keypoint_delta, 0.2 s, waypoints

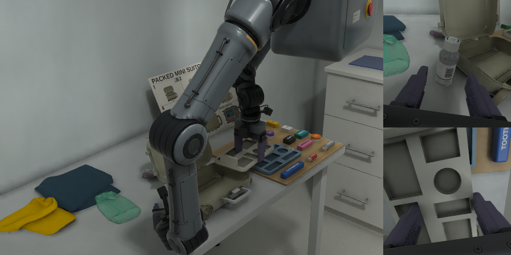R 170 786 1498, 0 100 0, 79 0 -62, 78. L -95 811 1222, -10 28 96, 99 0 11, 59. Base. Camera 877, -1 41 91, 100 4 0

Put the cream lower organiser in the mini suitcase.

R460500457509501498493501503 L500500500497501500506500501 B500500500
